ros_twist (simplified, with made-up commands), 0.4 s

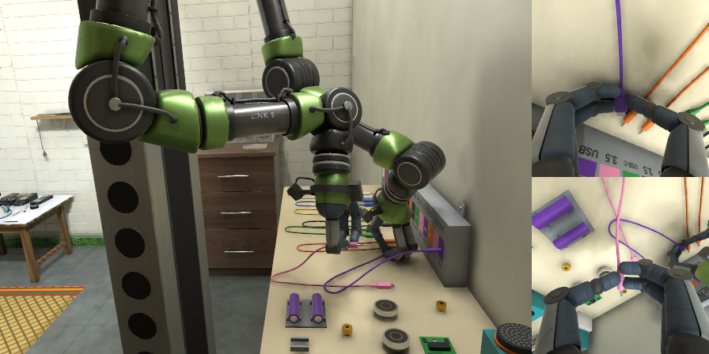R 290 -107 902, 19 21 -96, 24 94 26, 0, tips 0 -8 125, 12 7 129, -12 9 130. L 379 77 798, -1 1 -100, -58 81 1, 9, tips 0 16 127, 12 -9 129, -12 -12 129. Base. Camera 297 -780 1225, -20 94 -27, 98 20 -5

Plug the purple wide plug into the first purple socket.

right_twist: {linear: {x: 0.001, y: 0.000, z: 0.000}, angular: {x: 0.00, y: 0.00, z: 0.00}}
right_gripper: {position: 0.000}
right_thumb: {thumb_x: 0.000, thumb_y: 0.000, thumb_z: 0.000}
right_index: {index_x: 0.000, index_y: 0.000, index_z: 0.000}
right_middle: {middle_x: 0.000, middle_y: 0.000, middle_z: 0.000}
left_twist: {linear: {x: 0.002, y: -0.001, z: 0.032}, angular: {x: 0.00, y: 0.00, z: 0.00}}
left_gripper: {position: 0.000}
left_thumb: {thumb_x: 0.000, thumb_y: 0.000, thumb_z: 0.000}
left_index: {index_x: 0.000, index_y: 0.000, index_z: 0.000}
left_middle: {middle_x: 0.000, middle_y: 0.000, middle_z: 0.000}
cmd_vel: {linear: {x: 0.000, y: 0.000}, angular: {z: 0.000}}
